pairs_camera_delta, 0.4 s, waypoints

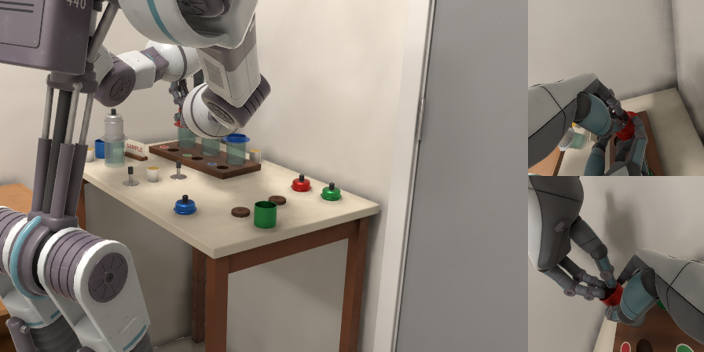R -234 -187 2105, -60 11 79, 78 -15 61, 30, tips 21 21 153, 23 88 155, 9 56 79. L -236 -228 2094, -5 95 30, 86 19 -48, 7, tips 21 -45 153, 34 -72 154, 9 -72 154. Base. Camera 581, 4 -95 -30

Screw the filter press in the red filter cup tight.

R: position x=+0 y=+3 z=+1 rotation rx=-0.1 ry=+0.0 rz=-0.2 grip=-15 thumb thumb_x=-1 thumb_y=+13 thumb_z=-2 index index_x=+2 index_y=-13 index_z=-3 middle middle_x=+0 middle_y=+0 middle_z=+0 | L: position x=+0 y=+2 z=+1 rotation rx=+0.0 ry=+0.0 rz=-0.1 grip=-7 thumb thumb_x=+1 thumb_y=-12 thumb_z=-5 index index_x=-1 index_y=+5 index_z=-2 middle middle_x=-1 middle_y=+4 middle_z=-3 | base forward=+0 left=+0 turn_left=+0.0
